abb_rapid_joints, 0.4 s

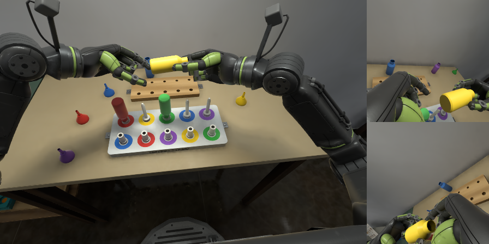R joints 39 41 -29 126 65 -50 107, 453 -32 237, -2 100 -6, 94 0 -33, 18, tips 15 22 125, 15 66 126, 7 44 66, -10 42 59, -21 41 54. L joints 48 39 -28 117 77 -69 72, 458 51 213, -19 -85 -50, -98 14 13, 37, tips 16 -11 125, 15 -82 125, 7 -43 74, -10 -40 66, -22 -39 60. Torso joints 345. Base. Camera 96 -7 485, 60 -6 -80, -10 -99 0
T_ROB_R: MoveAbsJ [39.0,41.3,-29.1,126.3,65.3,-50.3,106.8], vmax, fine, tool0;
T_ROB_R: g_MoveTo 18.0;
T_ROB_R: Set_thumb [15.5,22.4,124.5];
T_ROB_R: Set_index [14.7,66.5,125.8];
T_ROB_R: Set_middle [6.7,44.4,66.4];
T_ROB_R: Set_ring [-10.2,41.5,59.0];
T_ROB_R: Set_little [-21.4,40.6,53.8];
T_ROB_L: MoveAbsJ [48.3,38.7,-28.1,117.4,76.5,-69.3,72.2], vmax, fine, tool0;
T_ROB_L: g_MoveTo 36.9;
T_ROB_L: Set_thumb [15.6,-10.8,124.6];
T_ROB_L: Set_index [15.3,-82.2,125.2];
T_ROB_L: Set_middle [6.6,-43.2,73.6];
T_ROB_L: Set_ring [-9.7,-40.0,65.7];
T_ROB_L: Set_little [-21.6,-38.7,59.7];
Set_torso [344.9];
Set_base [0.0,0.0,0.0];

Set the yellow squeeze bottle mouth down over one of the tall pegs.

T_ROB_R: MoveAbsJ [37.7,38.0,-29.6,126.4,61.3,-48.7,109.6], vmax, fine, tool0;
T_ROB_R: g_MoveTo 2.6;
T_ROB_R: Set_thumb [16.0,29.4,123.4];
T_ROB_R: Set_index [16.1,58.6,124.4];
T_ROB_R: Set_middle [6.6,44.4,66.6];
T_ROB_R: Set_ring [-10.4,41.8,58.7];
T_ROB_R: Set_little [-20.6,40.2,53.4];
T_ROB_L: MoveAbsJ [39.2,40.0,-21.3,121.6,76.2,-62.0,84.3], vmax, fine, tool0;
T_ROB_L: Set_thumb [15.6,-10.9,124.6];
T_ROB_L: Set_index [15.4,-82.6,125.1];
T_ROB_L: Set_middle [6.6,-44.1,72.9];
T_ROB_L: Set_ring [-9.7,-39.9,65.7];
T_ROB_L: Set_little [-21.5,-38.8,59.8];
Set_base [-0.1,0.2,0.0];
